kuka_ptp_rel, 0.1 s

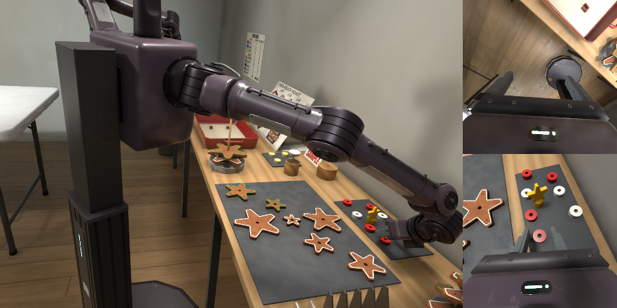R joints 76 72 -116 42 -28 66 -141, 485 -600 37, 44 55 -71, 78 -63 0, 42. L joints -1 129 2 117 -70 34 127, 384 401 255, 0 0 -100, 5 -100 0, 110. Torso joints 767. Base. Camera -368 -758 555, 66 64 -40, 72 -68 10

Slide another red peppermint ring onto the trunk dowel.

R: PTP_REL {A1 -1.04, A2 -0.13, A3 0.70, A4 -0.07, A5 0.66, A6 -0.13, A7 0.32}
